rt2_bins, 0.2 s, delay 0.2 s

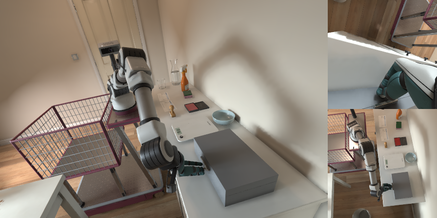R 568 -732 836, 88 -2 -48, -38 58 -72, 0, tips 7 46 121, 19 36 119, 5 60 127, -13 47 121. Camera 445 -1082 1304, 9 88 -46, 97 -18 -17

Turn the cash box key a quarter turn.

0 123 128 128 115 128 135 194 132 110 129 129 146 131 128 137 127 128 142 128
